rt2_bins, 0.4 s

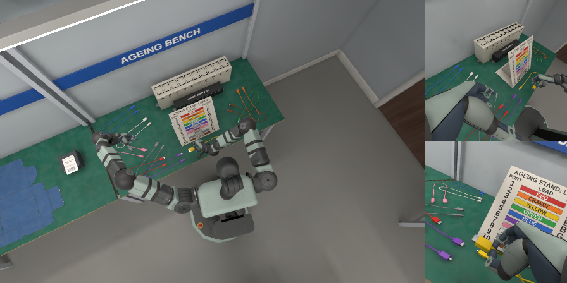R 419 96 915, -7 45 -89, 99 15 0, 0, tips 14 29 90, 16 43 92, 5 38 53, -8 36 47. L 447 422 1177, -55 -59 -60, -81 19 56, 61, tips 13 11 103, 13 -89 104, 5 -37 62, -8 -34 56. Base. Camera -40 123 2523, 28 -9 -95, -24 -97 2

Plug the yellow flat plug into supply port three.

0 131 125 211 136 136 126 255 128 129 127 128 127 127 128 128 128 128 128 128 128 128 128 128 128 128 63 128 128 128 128 128 128 128 128 128 128 128 128 128 128 128
